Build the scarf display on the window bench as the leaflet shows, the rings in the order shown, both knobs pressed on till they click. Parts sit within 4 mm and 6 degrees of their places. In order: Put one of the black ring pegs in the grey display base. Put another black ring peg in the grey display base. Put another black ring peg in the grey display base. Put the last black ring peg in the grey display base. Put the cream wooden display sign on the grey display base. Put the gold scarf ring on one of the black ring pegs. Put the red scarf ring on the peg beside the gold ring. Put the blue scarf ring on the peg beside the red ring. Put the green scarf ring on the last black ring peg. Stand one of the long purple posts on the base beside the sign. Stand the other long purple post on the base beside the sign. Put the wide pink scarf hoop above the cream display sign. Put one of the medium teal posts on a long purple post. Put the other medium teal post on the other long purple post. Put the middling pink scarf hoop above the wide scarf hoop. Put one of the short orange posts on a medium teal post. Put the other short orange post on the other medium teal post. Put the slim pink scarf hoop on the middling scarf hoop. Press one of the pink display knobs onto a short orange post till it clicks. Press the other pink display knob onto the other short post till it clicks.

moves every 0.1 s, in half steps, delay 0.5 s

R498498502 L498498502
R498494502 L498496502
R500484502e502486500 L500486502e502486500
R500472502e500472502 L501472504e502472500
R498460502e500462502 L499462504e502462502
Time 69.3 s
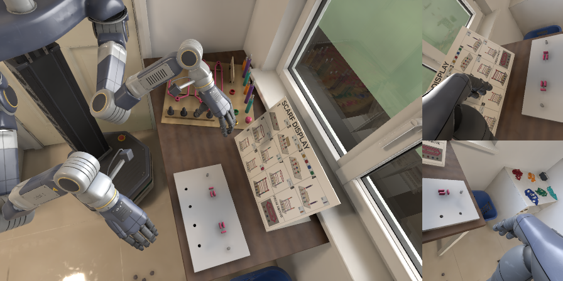C558 R467677291500600500582500443096t515488623i521606624m504606625r487607622l472604602e384673294 L517663369500600500418500557096t515512623i521394624m504394625r487393622l472396602e436655372

R499452504e502456500 L499454504e502456500
R499446504e506452497 L498446502e504452499
R500452502e504456498 L500452502e504456499
R500460502e502460500 L500460502e504462499
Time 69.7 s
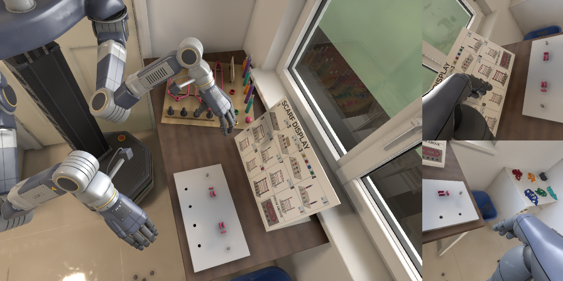C558 R467673291500600500582500443096t515488623i521606624m504606625r487607622l472604602e384670294 L517659369500600500418500557096t515512623i521394624m504394625r487393622l472396602e437652372

R500460502e502462500 L498460502e502462500
R499462504e500462500 L498462502e502464500
R499462504e500462502 L498462502e502464500
R498458502e502460502 L499458504e502460500
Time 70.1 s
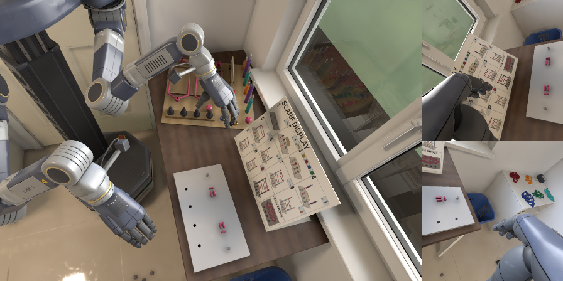C558 R467664291500600500582500443096t515488623i521606624m504606625r487607622l472604602e385662294 L517650369500600500418500557096t515512623i521394624m504394625r487393622l472396602e437644372

R498460502e502460500 L501460504e502460500
R500464502e500464500 L500464502e502464500
R500462502e502464502 L498464502e502464500
R499462504e502462502 L498462502e500464500
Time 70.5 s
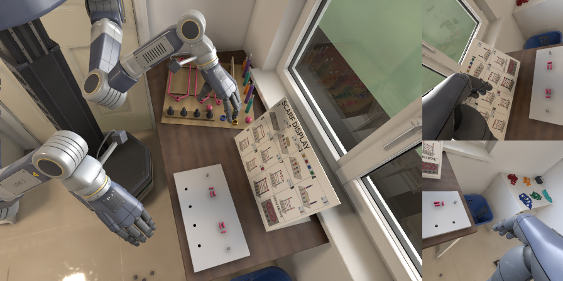C558 R467654291500600500582500443096t515488623i521606624m504606625r487607622l472604602e385651294 L517640369500600500418500557096t515512623i521394624m504394625r487393622l472396602e437633372

R499466504e498464502 L499466504e500466502
R498474502e496470502 L499476504e498472502
R498486502 L498488502
hold
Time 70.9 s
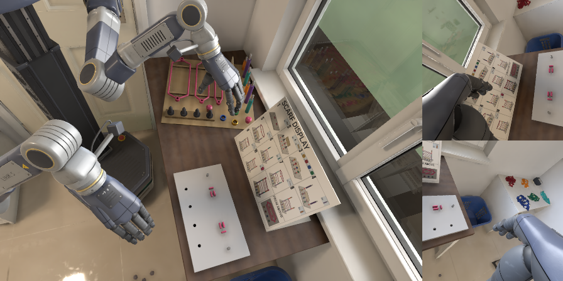C558 R467647291500600500582500443096t515488623i521606624m504606625r487607622l472604602e385644294 L517633369500600500418500557096t515512623i521394624m504394625r487393622l472396602e437626372

hold
hold
L501498504
hold
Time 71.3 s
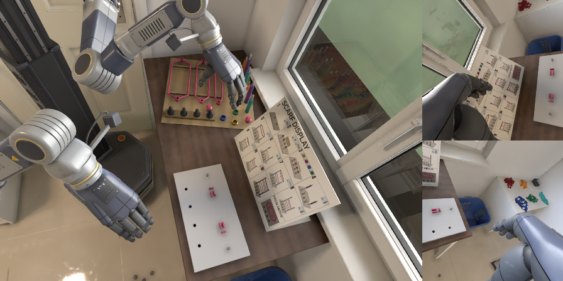C558 R467640291500600500582500443096t515488623i521606624m504606625r487607622l472604602e384636294 L516626369500600500418500557096t515512623i521394624m504394625r487393622l472396602e436619372

B503495506
B509486519
B517474533
R501504492 B524464545
B529457555
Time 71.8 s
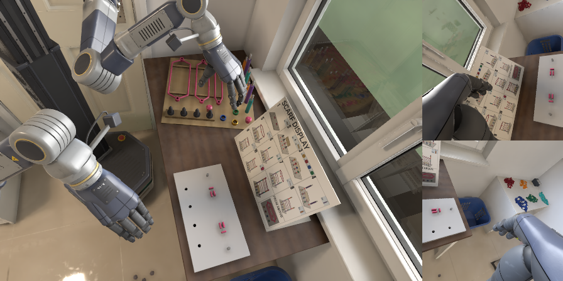C558 R467640291500600500582500443096t515488623i521606624m504606625r487607622l472604602e384637294 L517626369500600500418500557096t515512623i521394624m504394625r487393622l472396602e436619372

B533453562
B534452564
B532454561
B529458555
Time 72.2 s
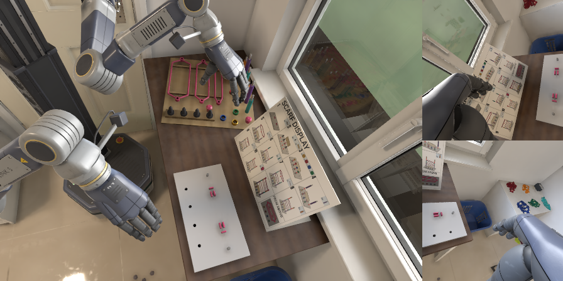C558 R473640291500600500585500447096t515488623i521606624m504606625r487607622l472604602e391636288 L519626371500600500415500552096t515512623i521394624m504394625r487393622l472396602e439619368

B524465547
B518474535
B510485520
hold
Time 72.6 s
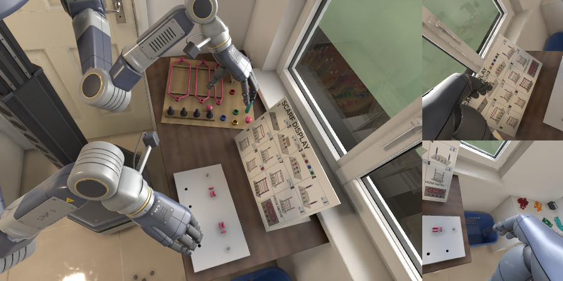C558 R496641283500600501593500464096t515488623i521606624m504606625r487607622l472604602e415636267 L525626370500600500407500536096t515512623i521394624m504394625r487393622l472396602e447619355

hold
hold
hold
hold
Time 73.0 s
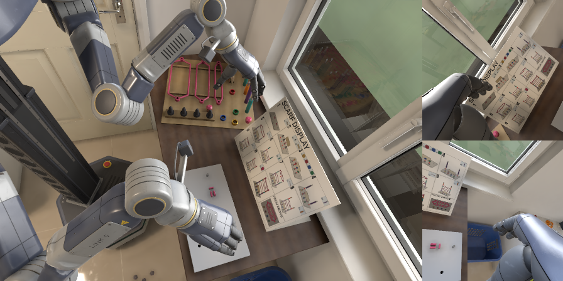C558 R515641282500600500598500479096t515488623i521606624m504606625r487607622l472604602e438636254 L531627373500600500402499521096t515512623i521394624m504394625r487393622l472396602e456619346

hold
hold
hold
hold
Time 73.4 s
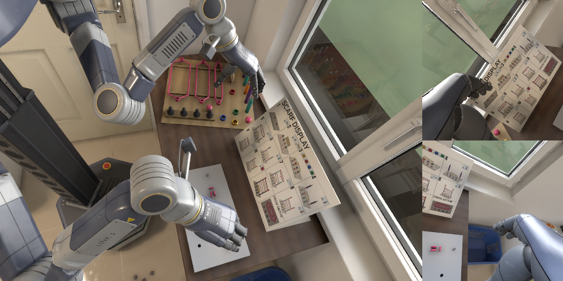C558 R514640284500600500598500479096t515488623i521606624m504606625r487607622l472604602e438636254 L530626375500600500402500520096t515512623i521394624m504394625r487393622l472396602e455619346

hold
Li500499500
Lt500505498i500493497m500497498r500499500
Lt500513493i500485492m500489494r500493496l500497498
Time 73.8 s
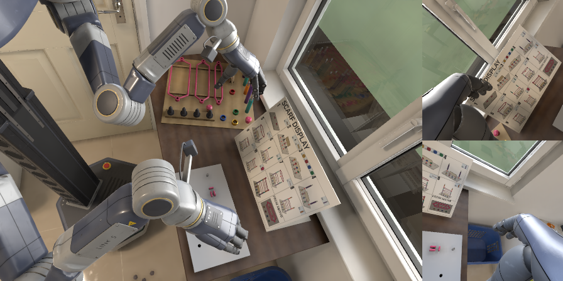C558 R515641283500600500598500479096t515488623i521606624m504606625r487607622l472604602e437636254 L531627373500600500402500520096t515512623i521394624m504394625r487393622l472396602e455619346

Lt500519488i500480487m500483489r500487492l499491494
Lt500518487i500482486m500484488r500485489l498483486
Lt499512490r500485488l498483484
Lt500506494i500494494m500492493r500490492
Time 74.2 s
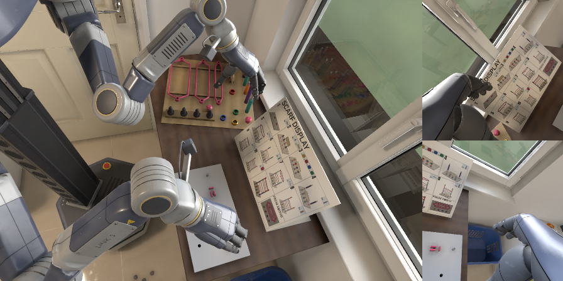C558 R515640283500600500598500479096t515488623i521606624m504606625r487607622l472604602e437636254 L530626374500600500402500521096t515512623i521394624m504394625r487393622l472396602e455619346

Lt500502497r500493494l499495494
hold
R492504500502502501500 L497508510t500495505i500509507m500507507r500507506l502505506
R477516494504506501500 L493530525t500488510i500514511m500512510r500511510l502509510
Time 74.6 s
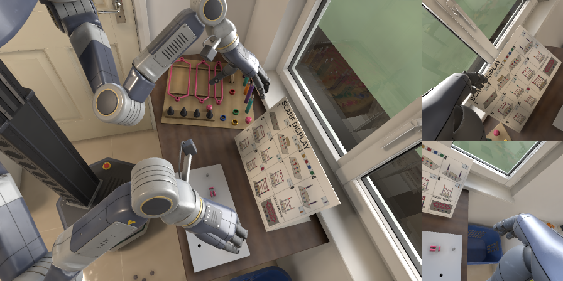C558 R515640283500600500598500479096t515488623i521606624m504606625r487607622l472604602e437636254 L530626374500600500402500520096t515533610i521374611m504376613r487379612l471383593e455619346

R461530485507512504500 L491554541i500514510m500512509r500511509l502510510
R448548477513520506500 L490570551500502500500t500491506i500514508m500513508r500513508l501511510
R446562470517526507500 L488580559t500494503i500513507m500512507r500513508l500511509e500542516
R453570468516528509500 L487584563t500496502i500510506m500511506r500512506l500510507
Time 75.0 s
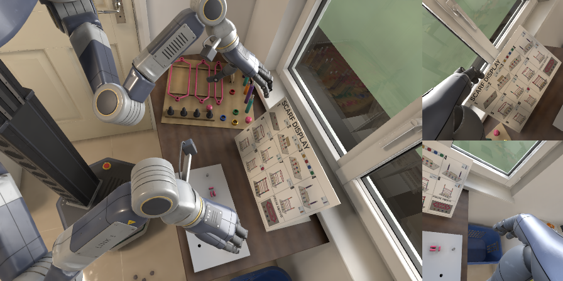C558 R515640283500600500598500479096t515488623i521606624m504606625r487607622l472604602e437636254 L530626374500600500402500520096t515536606i521370607m504370608r487370605l469375584e455619346

R461574470516528511500 L487584563t500496502i500509503m500511503r500511503l500510506
R468580472516528511500e450544521 L488584563500502500500t500495503i500510502m500511501r500512501l501510505
R475586472515528513500e454540522 L488584563t500492504i500511500m500512500r500512500l500511505
R478592475513526514500e461536527 L487584561501502498500t500492504i500513500m500513500r500512500l500512503
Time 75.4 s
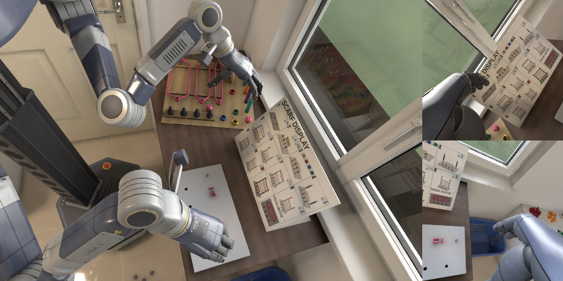C558 R506649279497600509594505468096t515488623i521606624m504606625r487607622l472604602e426647254 L529640383499600500402499521096t515524617i521389621m504386621r487386617l472389597e455628349

R479594479511522513500e467532530 L487584561t500489503i500512500m500513500r500512500l500512501
R477594485508518515500e471530529 L487584561t500489502i500513500m500512500r500512500l500512500
R476594489506516514500e475526528 L487584563498502499500t500491501i500512500m500512500r500512500l500511500
R476594491504514516500e477522529 L487584561t500487500i500512500m500512500r500512500l500505500
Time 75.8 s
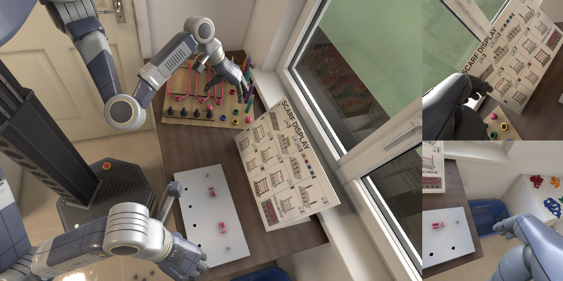C558 R498664273494598521586516451096t515488623i521606624m504606625r487607622l472604602e417656258 L526657395499600500402499522096t515518620i521400625m504399625r488399622l472403606e455636353

R473594494502512515500e482518528 L488586557t500488500i500510500m500512500r500511500l500505500
R471594498502510515500e482518526 L490588551t500489500i500505500m500505500r500505500l500503500
R468594502502508515500e484516527 L491584541t500488500i500503500m500504500r500504500l500503500
R465592505503506513500e485514525 L494570523t500488500
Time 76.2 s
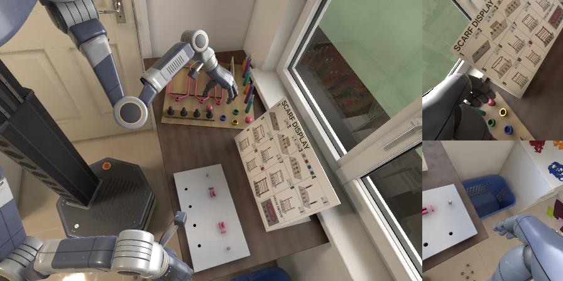C558 R493686268488594532574530439096t515488623i521606624m504606625r487607622l472604602e409663264 L524676408500600500403500523075t515506624i521417625m504415625r488415622l473420609e455646360

R463590506501506513500 L495550509t500487500
R460588510500504515500 L498524501t500494499i500504499m500502499
R457588513500502515500 Lt500498500i500501500m500501500
R454586514500500515500 Lt500495499i500502500
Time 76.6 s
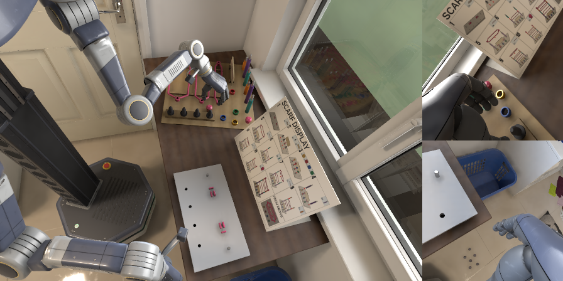C558 R487707267480591536563540434096t515488623i521606624m504606625r487607622l472604602e404668271 L522696421500600499403500524047t515492624i521430625m504429625r488429622l473427609e455653369

R451582518500500515500 Lt501486497i500505499m500503500
R448580521501498513500e489506518 L498498499500502500500t500499500i500499500m500499500
R445580520499496512500 Lt500503501
R442578521499496512500
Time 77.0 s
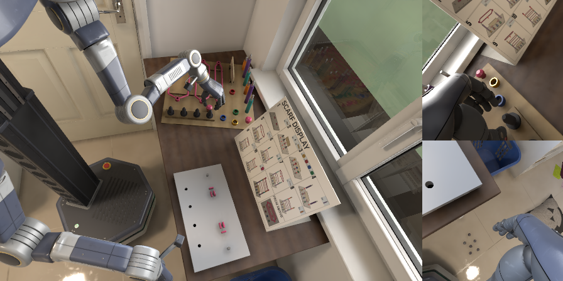C558 R479728268471588539555548432096t515488623i521606624m504606625r487607622l472604602e401671277 L521707424500600499403500524031t515478624i521432625m504431625r488431622l473429609e453657372

R439574524501496513500
R437570526501496513500
R434568527501494513500
R434566529501492511500
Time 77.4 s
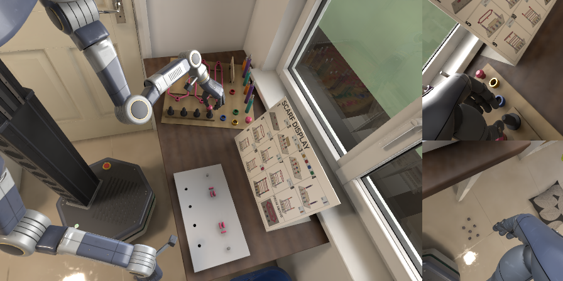C558 R466749273460583539549555433096t515488623i521606624m504606625r487607622l472604602e397674283 L521707424500600500403500525023t515471623i521434625m504432625r488431622l473429609e453657372

R429562530501492511500
R427558531501492511500
R424556533501492511500
R422552532501492511500
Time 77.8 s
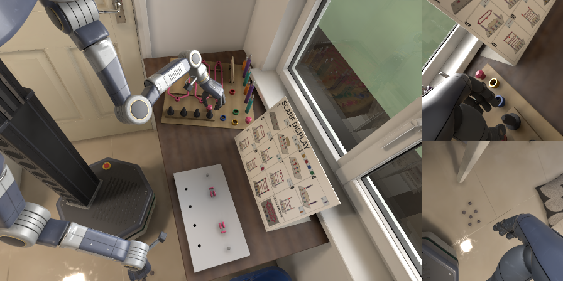C558 R454764277452579538546560435096t515488623i521606624m504606625r487607622l472604602e396675288 L521707424500600500403500525029t515475624i521432625m504431625r488431622l473429609e453657372

R422548532501490511500e492502512
R420546534504490509500e492502512
R416542534504490509500
R415538536504490509500
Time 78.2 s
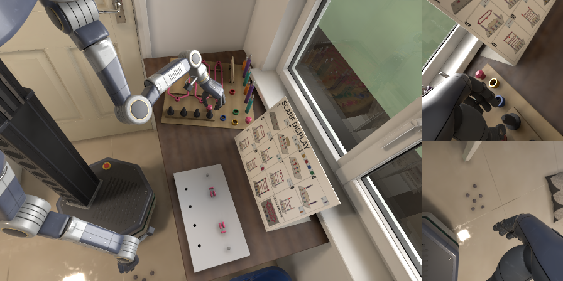C558 R438778284442573536544565438096t515488623i521606624m504606625r487607622l472604602e394676293 L521707424500600500403500525029t515475624i521432625m504431625r488431622l473429609e453657372

R414534534506490510500
R412528533506490510500
R419524531504490507500
R436518528505492505500
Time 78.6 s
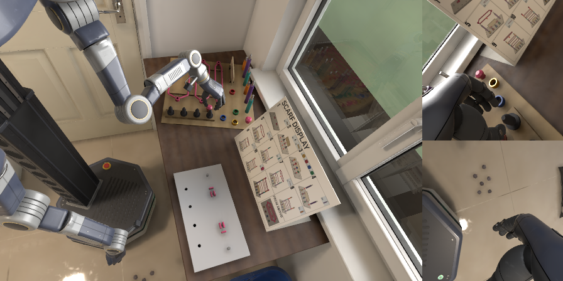C558 R420790291434568533543570443096t515488623i521606624m504606625r487607622l472604602e392677297 L521707424500600500403500525029t515475624i521432625m504431625r488431622l473429609e453657372

R458510517
R479502507499498502500
hold
hold
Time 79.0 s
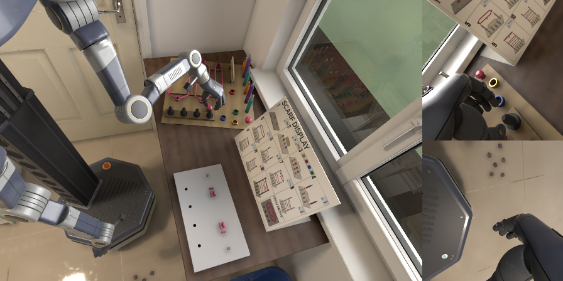C558 R398798300426560530541576450096t515488623i521606624m504606625r487607622l472604602e390677304 L521707424500600500403500525029t515475624i521432625m504431625r488431622l473429609e453657372

hold
hold
L498498501
hold
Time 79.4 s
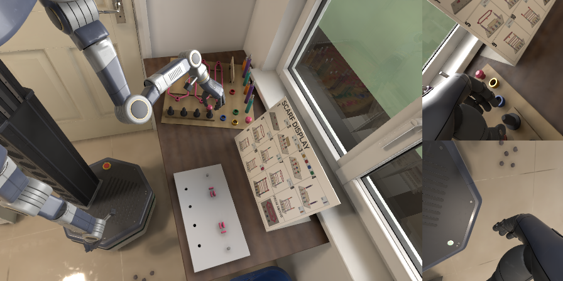C558 R391800303423558528541578452096t515488623i521606624m504606625r487607622l472604602e390677306 L521707424500600500403500525029t515475624i521432625m504431625r488431622l473429609e453657372

hold
hold
Le485516508
Re500500500 Le466536526
L498498501e454546537
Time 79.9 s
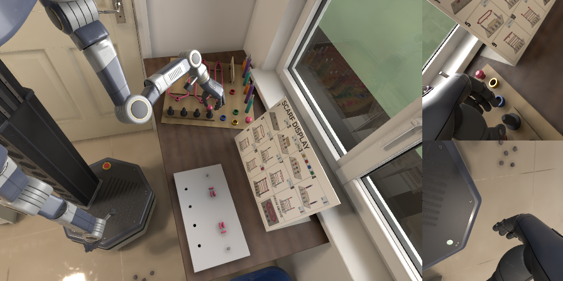C558 R391800302423558528541578452096t515488623i521606624m504606625r487607622l472604602e390677307 L521707424500600500403500525029t515475624i521432625m504431625r488431622l473429609e453657372

Le455544543
Le456538546
L498500499e460532545
Le465528544
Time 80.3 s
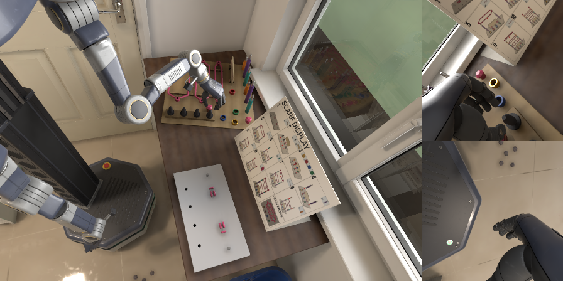C558 R391800303424558529541578452096t515488623i521606624m504606625r487607622l472604602e390677307 L521707424500600500403500525029t515475624i521432625m504431625r488431622l473429609e449661375

Le467524545
Le472520542
Re501500498 Le475514539
L498500499e481510530
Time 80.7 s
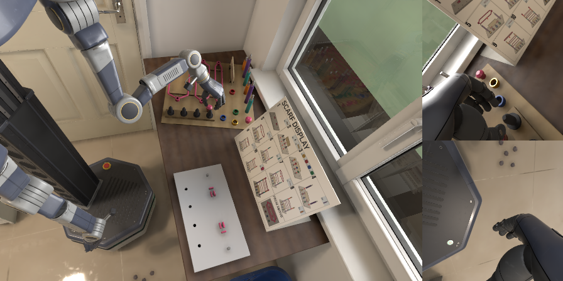C558 R391800303424558528541578452096t515488623i521606624m504606625r487607622l472604602e390677307 L521707424500600500403500525029t515475624i521432625m504431625r488431622l473429609e442668382

hold
hold
hold
L499514498
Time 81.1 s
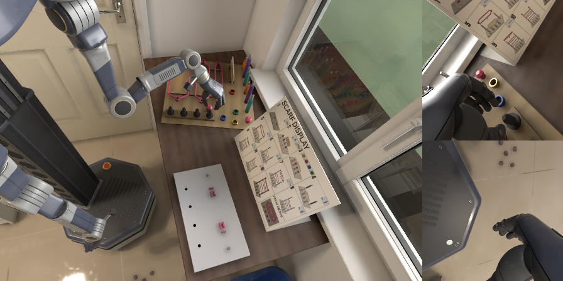C558 R391800302423558528541578452096t515488623i521606624m504606625r487607622l472604602e390677308 L521707424500600500403500525029t515475624i521432625m504431625r488431622l473429609e435673392

L497530495
L497536497
L499534498
L498532499
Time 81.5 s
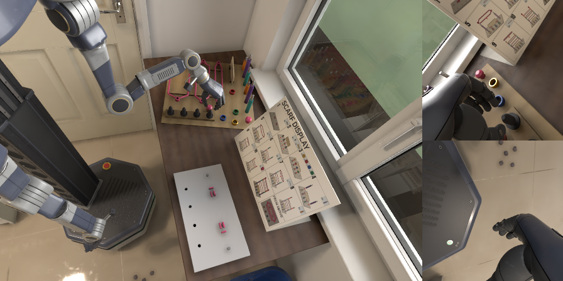C558 R391800302423558528541578452096t515488623i521606624m504606625r487607622l472604602e390677307 L521707424500600500403500525029t515475624i521432625m504431625r488431622l473429609e433674396

L498528499
L498516499
hold
hold
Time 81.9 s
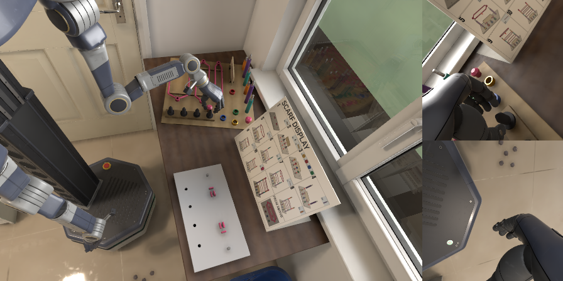C558 R391800302423558528541578452096t515488623i521606624m504606625r487607622l472604602e390677307 L521712423500600500403500525029t515475624i521432625m504431625r488431622l473429609e430675397

Lt500496500i500503500m500504500r500504500l500504500
Lt500495500i500504500r500505500l500505500
Li500504500m500504500r500505500l500505500
Lt500496500i500504500m500504500r500505500l500505500
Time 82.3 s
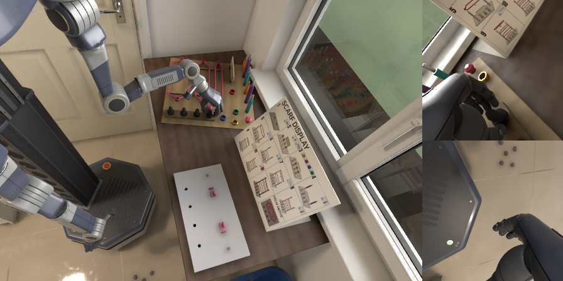C558 R391800302423558528541578452096t515488623i521606624m504606625r487607622l472604602e390677307 L521718423500600500403500525029t515475624i521432625m504431625r488431622l473429609e429675398

Lt500496500i500504500m500504500r500505500l500505500
Li500504500m500504500r500505500l500505500
Lt500496500i500504500m500504500r500505500l500505500
Lt500498500i500505500m500505500r500505500l500505500
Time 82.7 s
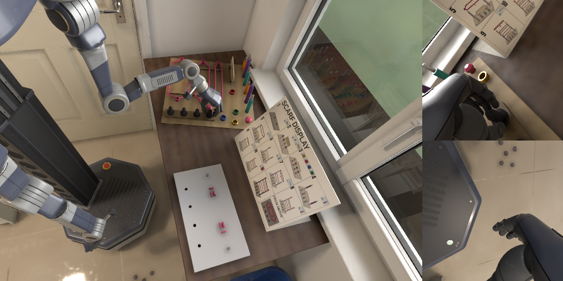C558 R391800302423558528541578452096t515488623i521606624m504606625r487607622l472604602e390677307 L521718423500600500403500525022t515471624i521435625m504434625r488435622l472433609e429675398

Lt499500500i500501500m499500500
Lt500494498i500502499m500500499
Lt501489496i500504498m500501499
Lt501486496i500506498m501503499
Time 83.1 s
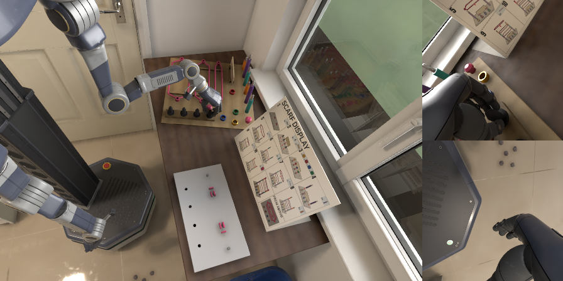C558 R391800302423558528541578452096t515488623i521606624m504606625r487607622l472604602e390677307 L521718423500600500403500525013t515467625i521439625m504439625r488441622l472440609e429675398

Lt501489497
L498492499t501489497i499507498m500505498
L498486499
L500482500
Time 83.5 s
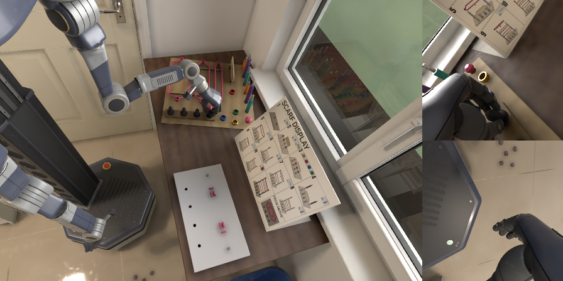C558 R391800302423558528541578452096t515488623i521606624m504606625r487607622l472604602e390677307 L521718423500600500403500525011t515466624i521440625m504439625r488445622l472443609e429675398

L500480500i500508497
L498486499
hold
hold
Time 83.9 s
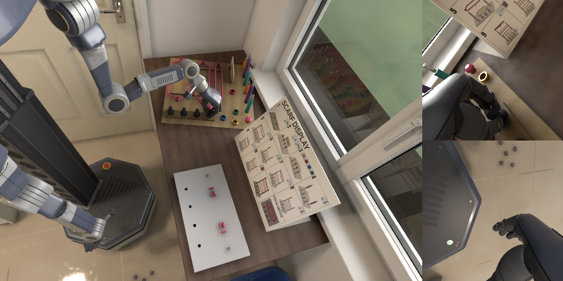C558 R391800302423558528541578452096t515488623i521606624m504606625r487607622l472604602e390677307 L521717423500600500403500525010t516465624i521440626m504440625r488445622l472443609e429675398

hold
L497478487502502501500
L497458468502506501500
L494462438500508500500
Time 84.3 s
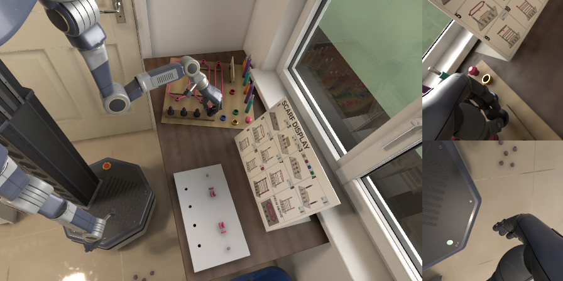C558 R391800302423558528541578452096t515488623i521606624m504606625r487607622l472604602e390677307 L521714423500600500403500525010t515465624i521441625m503440625r488445622l472443609e430675397

L491478412498510499500
L491488400500514500500
L493494398500514500500
L493496398498514499500
L491498400498514499500
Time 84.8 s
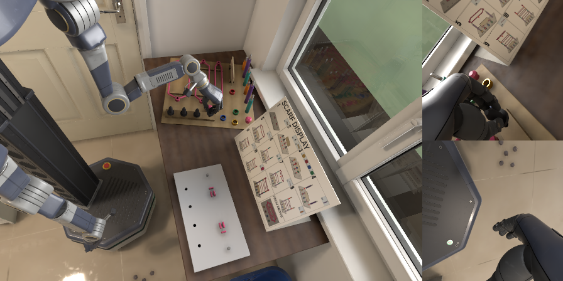C558 R391800303423558528541578452096t515488623i521606624m504606625r487607622l472604602e390677307 L521710420500600501404500527010t515465624i521441625m503440625r488445622l472443609e429675397

L493498400500514500500
L493498400500514500500e503498482
L493496400498516499500
L491496398498516499500
